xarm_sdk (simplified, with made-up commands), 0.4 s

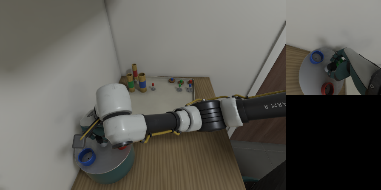R 513 -606 909, 0 0 -100, 44 -90 0, 33, tips 15 23 125, 24 71 125, 6 71 125, -10 41 65, -21 40 58. Base. Camera 520 -284 1325, -39 -63 -67, -80 59 -9
arm.set_servo_cartesian([513.4, -606.5, 908.7, -179.9, -0.2, 26.2])
arm.set_gripper_position(293)
arm.move_thumb(14.5, 22.8, 124.6)
arm.move_index(24.1, 70.5, 125.4)
arm.move_middle(5.7, 71.2, 125.2)
arm.move_ring(-10.2, 40.9, 64.9)
arm.move_little(-21.3, 39.6, 58.5)
base.move(0.0, 0.0, 0.0)

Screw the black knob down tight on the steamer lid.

arm.set_servo_cartesian([512.1, -606.0, 909.4, -179.8, -0.1, 25.7])
arm.set_gripper_position(205)
arm.move_thumb(15.3, 28.5, 124.7)
arm.move_index(24.1, 65.5, 125.4)
arm.move_middle(6.7, 66.2, 125.2)
arm.move_ring(-10.2, 40.0, 66.1)
arm.move_little(-20.9, 39.7, 58.7)
base.move(-0.1, 0.1, 0.0)
